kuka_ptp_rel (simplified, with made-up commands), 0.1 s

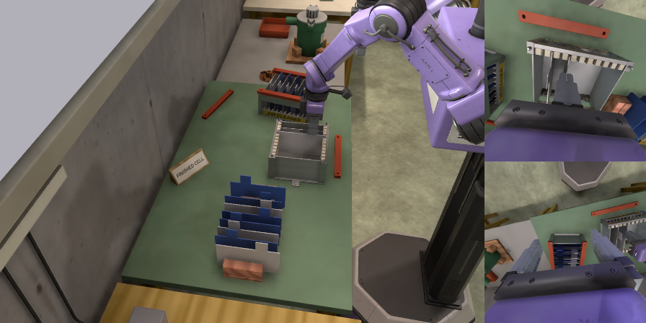R joints 135 76 70 139 73 121 -159, 320 -240 292, 0 0 -100, 0 100 0, 94. L joints 136 -11 33 101 -14 -45 65, 436 6 113, 0 0 -100, -3 100 0, 1. Torso joints 767. Base. Camera 406 1103 944, 17 -73 -66, -98 -21 -2

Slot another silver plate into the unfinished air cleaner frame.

R: PTP_REL {A1 -0.03, A2 -0.03, A3 -0.02, A4 -0.06, A5 -0.01, A6 -0.02, A7 -0.02}
L: PTP_REL {A1 -0.22, A2 -0.12, A3 -0.10, A4 -0.13, A5 -0.04, A6 0.14, A7 -0.05}
L: GRIP(0.0)
